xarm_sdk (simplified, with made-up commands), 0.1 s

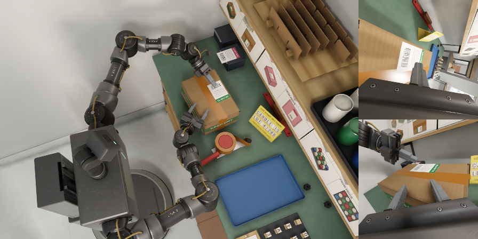R 537 276 146, 69 70 -17, 71 -70 0, 60. L 633 379 178, 45 -68 -58, 11 -60 79, 0. Base. Camera 295 -356 1535, 8 40 -91, 97 -25 -3
right.set_servo_cartesian([537.1, 276.0, 146.1, -179.1, -80.5, 44.7])
right.set_gripper_position(465)
left.set_servo_cartesian([633.3, 379.0, 177.9, 126.5, -11.1, 25.2])
left.set_gripper_position(0)
base.move(0.0, 0.0, 0.0)

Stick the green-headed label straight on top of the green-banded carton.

right.set_servo_cartesian([538.2, 276.1, 137.3, -180.5, -79.1, 46.0])
left.set_servo_cartesian([643.6, 333.4, 165.2, 129.8, -11.9, 24.5])
left.set_gripper_position(2)
base.move(-0.1, 0.0, 0.0)
